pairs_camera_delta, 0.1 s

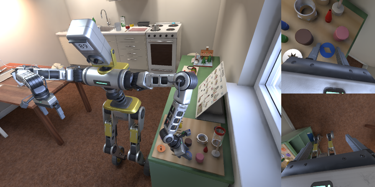R -464 112 818, 10 80 59, -93 -13 34, 110. L 267 338 863, 65 61 45, 1 59 -81, 49. Base. Camera 831, -10 -80 -59

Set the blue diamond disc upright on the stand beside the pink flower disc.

R: position x=+0 y=+0 z=+0 | L: position x=+0 y=+0 z=+1 rotation rx=+0.1 ry=-0.3 rz=+0.2 grip=-3 | base forward=+0 left=+0 turn_left=+0.0
